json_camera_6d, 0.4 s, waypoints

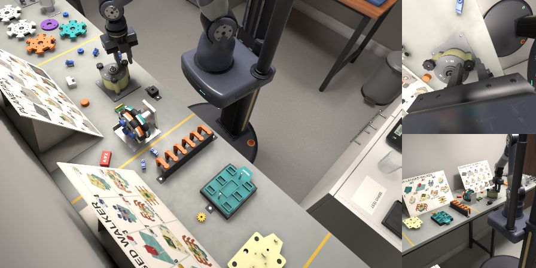R -280 -264 996, -6 53 84, 85 -41 32, 32. Base. Camera 1669, 6 -54 -84
{"arm": {"position": [-0.280, -0.264, 0.996], "rotation": [-0.520, -0.738, 0.430, 0.852, -0.414, 0.320], "gripper": 0.032}, "base": [0.000, 0.000, 0.000]}

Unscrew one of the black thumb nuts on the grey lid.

{"arm": {"position": [-0.281, -0.265, 0.996], "rotation": [0.292, -0.800, 0.524, 0.955, 0.274, -0.113], "gripper": 0.032}, "base": [0.000, 0.000, 0.000]}
